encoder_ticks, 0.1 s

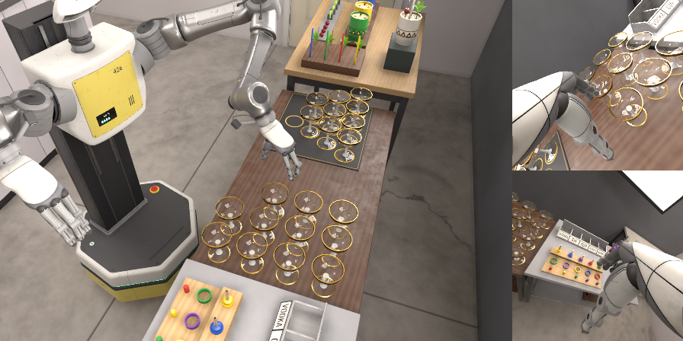R joints 74 108 -47 107 -79 76 -156, 495 -417 402, 0 0 -100, 100 0 0, 104, tips 9 -10 133, 25 112 135, 7 113 135, -11 113 131. L joints 100 62 -109 122 50 -55 95, 649 154 160, 0 1 -100, -100 8 0, 101, tips 9 8 134, 26 -110 135, 7 -110 135, -11 -44 71. Torso joints 588. Base. Camera 1093 -597 1043, -40 57 -72, 82 57 0
2892,3275,1517,3263,1146,2910,277,104,9,-10,133,25,112,135,7,113,135,-11,113,131,3186,2750,808,3438,2620,1422,3129,101,9,8,134,26,-110,135,7,-110,135,-11,-44,71,588,0,0,2048

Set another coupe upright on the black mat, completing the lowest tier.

2892,3275,1516,3264,1147,2908,276,104,9,-10,133,25,112,135,7,113,135,-11,113,131,3191,2696,814,3453,2599,1430,3136,101,9,7,134,26,-109,135,7,-109,135,-11,-44,71,588,0,0,2048
